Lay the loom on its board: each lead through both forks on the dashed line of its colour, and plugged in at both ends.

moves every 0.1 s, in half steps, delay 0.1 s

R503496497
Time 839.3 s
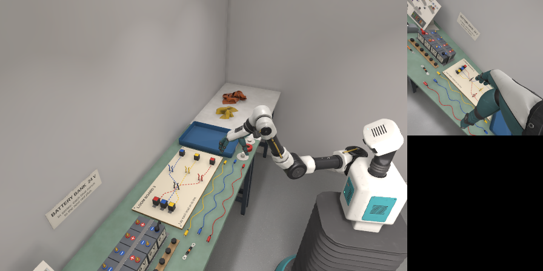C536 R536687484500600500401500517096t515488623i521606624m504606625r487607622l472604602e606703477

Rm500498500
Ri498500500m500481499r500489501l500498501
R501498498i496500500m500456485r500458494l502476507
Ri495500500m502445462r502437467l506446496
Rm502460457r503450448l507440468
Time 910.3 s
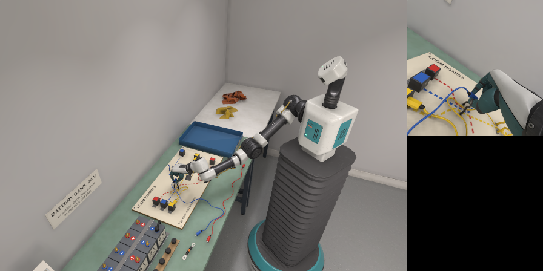C536 R459773525475597505411475538003t515534624i516560625m507545564r490543556l478542551e569727540

R508500534486500469500
R510504533486500467500t500507498
R510508528489500474500t500508498i501493498
R512518523t500510497i501491497
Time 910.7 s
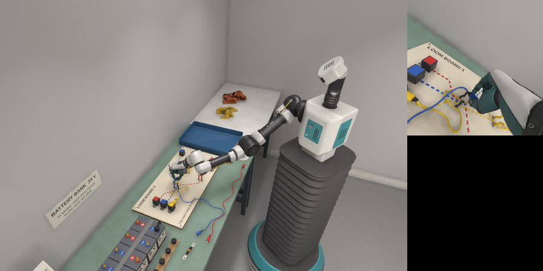C536 R461775530492600498408494540003t515534624i516560625m507545564r490543556l478542551e565724544

R513524514500500500500t501507498i501493498
R511528510504500509500
R512532508506500513500
R511532510505500511500
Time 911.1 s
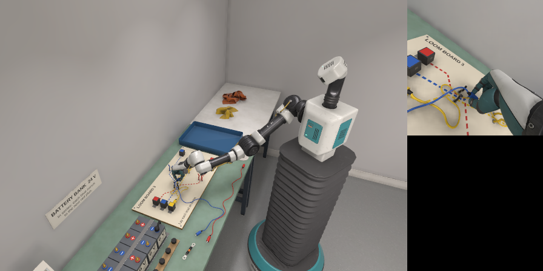C536 R462781532489599499409491539003t515535624i516560625m507545564r490543556l478542551e567728546

R512526519502500504500
R513518529498500494500
R506504543494500487500
R498492551494500485500
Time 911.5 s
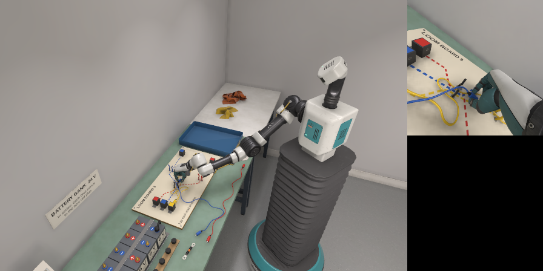C536 R464785539493600498408494540003t515534624i516560625m507545564r490543556l478542551e569730549

R485480550498500496500
R472474545505500511500
R462470538510500524500
R456466539513500529500
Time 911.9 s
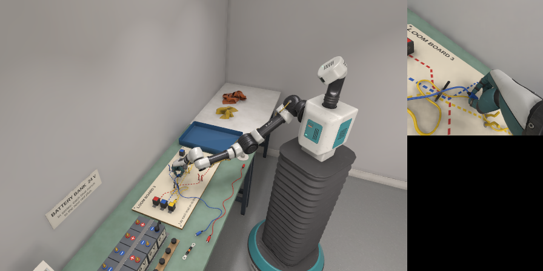C536 R458782547487599500409488539003t515534624i516560625m507545564r490543556l478542551e566729554

R455466537514500531500
R456466539514500531500
R465470544512500528500
R474474551509500520500
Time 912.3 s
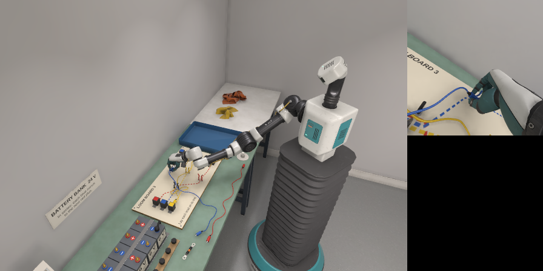C536 R449776555469595509413468537003t515534624i516560625m507545564r490543556l478542551e564727556

R493484555503500507500
R510490557497500497500
R520500550494500492500
R521508543495500489500
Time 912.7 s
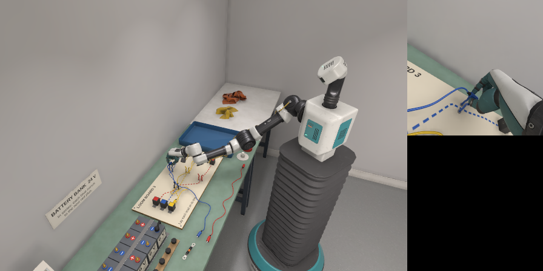C536 R449775566468595508413468538003t515534624i516560625m507545564r490543556l478542551e565729564

R518520531
R511528519
R510536513
R508534514
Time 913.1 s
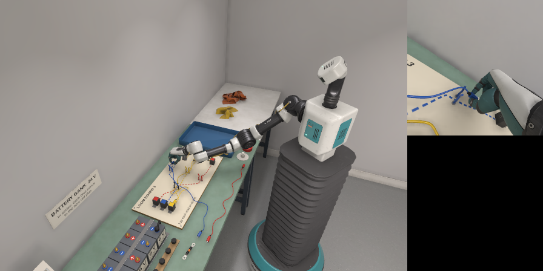C536 R450781570471595507412470538003t515534624i516560625m507545564r490543556l478542551e565730566

R514528522
R516520532503500501500
R518508542513502499500
R520500546523506499500t499507498
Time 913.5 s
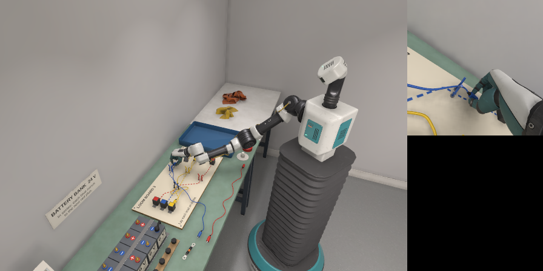C536 R453786576471595510412469537003t515534624i516560625m507545564r490543556l478542551e567731569

R518494547530508500500
R518492547532508499500
R519494548532506499500
R518494547530506500500
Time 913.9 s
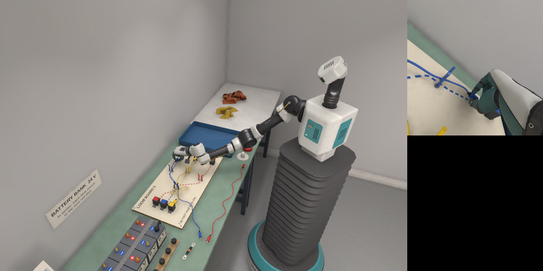C536 R455785586473591531414463535003t514535624i516560625m507545564r490543556l478542551e568733571

R516494541522504501500
R514492531
R511494519504502500500
hold
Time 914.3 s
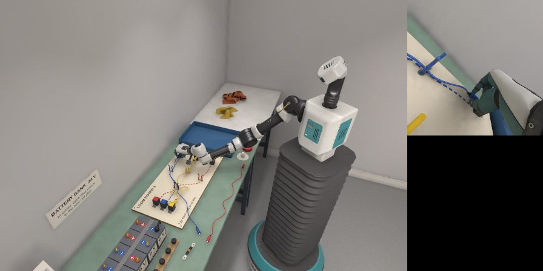C536 R458785593473588540415459532003t514535624i516560625m507545564r490543556l478542551e570734574

hold
hold
Rt502507498
hold
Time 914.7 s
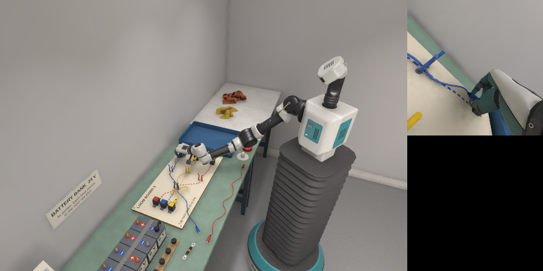C536 R458785593474587541415459533003t514535624i516560625m507545564r490543556l478542551e569734573

hold
hold
R504496498500502500500
R504496500500504500500
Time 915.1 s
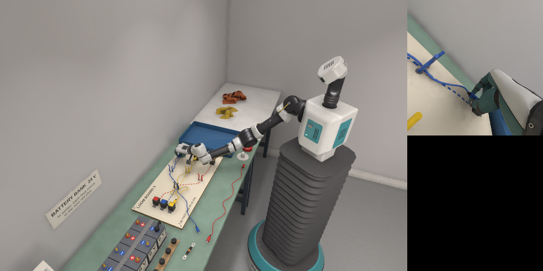C536 R458785593474588541415459533003t514534624i516560625m507545564r490543556l478542551e569734573

R504496500500506500500
R504494500500508500500
R504494500500508500500
R504494500500508500500
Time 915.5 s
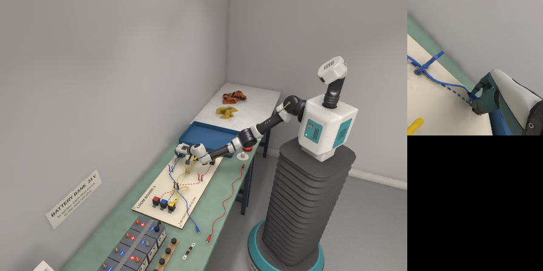C536 R458785593476588542417459537003t514534624i516560625m507545564r490543556l478542551e568732571

R503496501499506503500
R503494503499506503500
R506494504
R506494504
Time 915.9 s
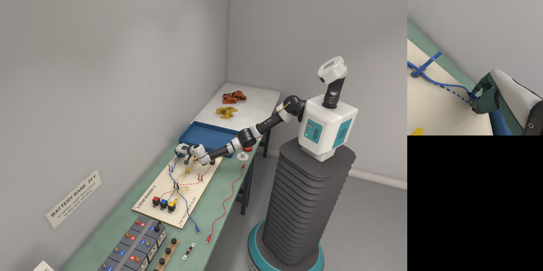C536 R458785594477588542418459540003t514534624i516560625m507545564r490543556l478542551e567731570

R507496506
hold
R507496506
R507494506
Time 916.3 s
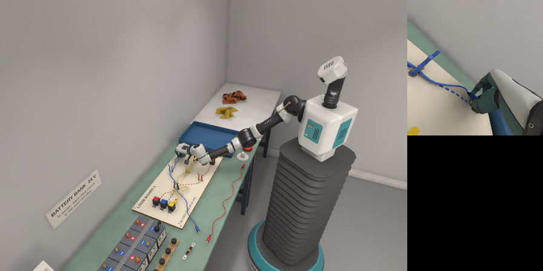C536 R458785594477588542418459540003t515534624i516560625m507545564r490543556l478542551e568732571

R507494506
R507494506t499508497i501491497
R507496506502502499500t500510497i502490497
R506496508502506499500t500512497i502488496m500500499
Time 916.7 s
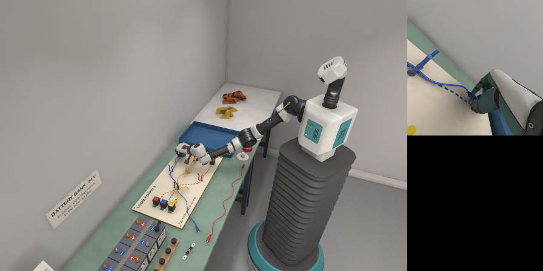C536 R459785595477588542418459540003t515535624i516559625m507545564r490543556l478542551e568732572

R503496507500514500500t500513496i502487495
R502496506500514500500t500515495i502485495
R507496506500500500500t500516494i502485494
R511496506500482500500
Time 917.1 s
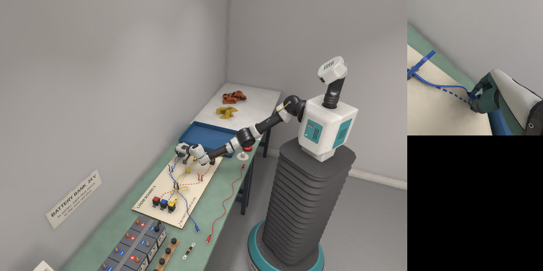C536 R458785595478588543420459543002t515535624i516559625m507545563r490543556l478542551e566730569

R515496504500474500500
R513496505502478499500
R507498506502496499500
R502498506500514500500
